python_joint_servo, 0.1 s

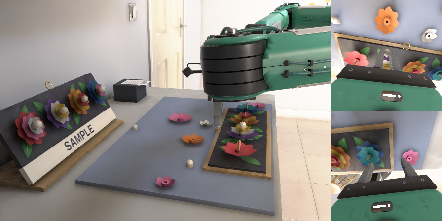R joints 89 57 -97 132 -96 84 -110, 420 -225 93, 0 1 -100, 10 -100 -1, 75. L joints 85 28 -93 110 85 -88 82, 503 60 85, -1 1 -100, 0 -100 -1, 16. Torso joints 586. Base. Camera 390 943 418, 28 -90 -33, -96 -29 -2
right.servo_j([1.560, 1.000, -1.699, 2.306, -1.670, 1.467, -1.927])
right.gripper.move(0.075)
left.servo_j([1.492, 0.494, -1.617, 1.925, 1.477, -1.528, 1.435])
left.gripper.move(0.016)
torso.move(0.586)
base.move(0.000, 0.000, 0.000)

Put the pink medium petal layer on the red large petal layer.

right.servo_j([1.549, 1.114, -1.713, 2.329, -1.688, 1.454, -2.096])
left.servo_j([1.514, 0.388, -1.606, 1.937, 1.507, -1.546, 1.549])
left.gripper.move(0.000)
torso.move(0.583)
